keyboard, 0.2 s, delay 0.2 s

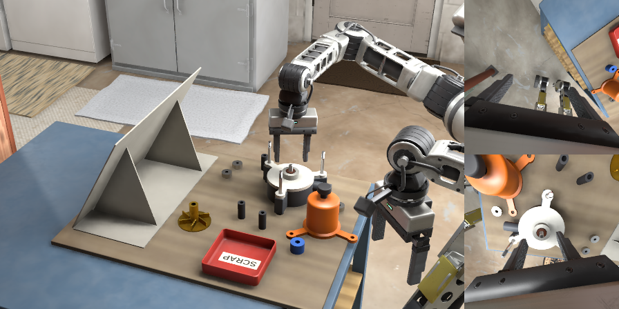R 131 835 1348, 0 100 0, -100 0 -1, 58. L 267 730 856, 0 100 0, -31 0 95, 110. Base. Camera 963, -1 52 85, 100 1 0

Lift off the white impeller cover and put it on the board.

R> f7
